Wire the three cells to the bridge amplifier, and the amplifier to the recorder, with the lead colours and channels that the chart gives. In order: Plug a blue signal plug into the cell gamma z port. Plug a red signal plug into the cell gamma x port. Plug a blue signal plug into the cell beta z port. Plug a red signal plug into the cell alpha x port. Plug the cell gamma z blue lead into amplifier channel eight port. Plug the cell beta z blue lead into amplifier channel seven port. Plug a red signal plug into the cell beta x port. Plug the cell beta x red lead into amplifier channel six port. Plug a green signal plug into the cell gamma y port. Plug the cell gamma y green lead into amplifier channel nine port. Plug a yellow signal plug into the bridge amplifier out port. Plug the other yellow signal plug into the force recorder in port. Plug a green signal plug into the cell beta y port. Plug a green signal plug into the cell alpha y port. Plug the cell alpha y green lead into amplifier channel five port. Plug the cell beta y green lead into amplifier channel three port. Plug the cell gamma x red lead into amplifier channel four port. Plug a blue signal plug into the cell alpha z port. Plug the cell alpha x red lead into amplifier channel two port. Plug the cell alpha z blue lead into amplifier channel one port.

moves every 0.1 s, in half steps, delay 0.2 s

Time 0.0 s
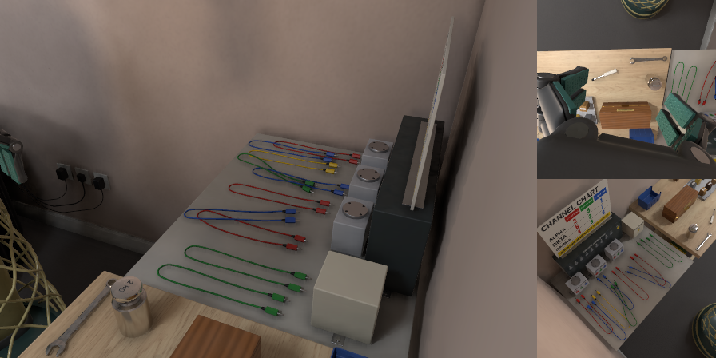C533 R406574357501600500565500576112e291483362

hold
B500500502
B500500508
B500500517
B500500525
R503500503 B500500533
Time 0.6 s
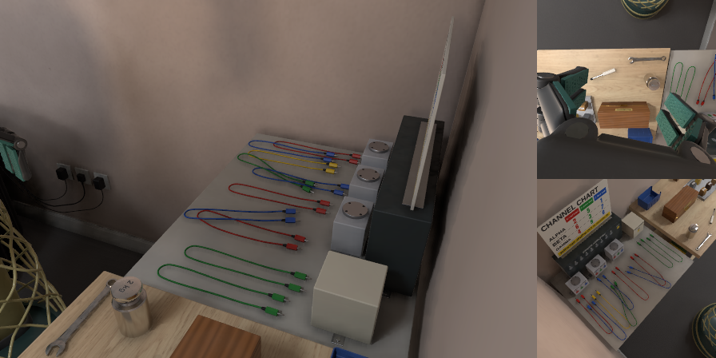C533 R408574359501600500564500577112e292483362

R503500503 B500500541
B500500548
B500500555
R501500504 B500500562
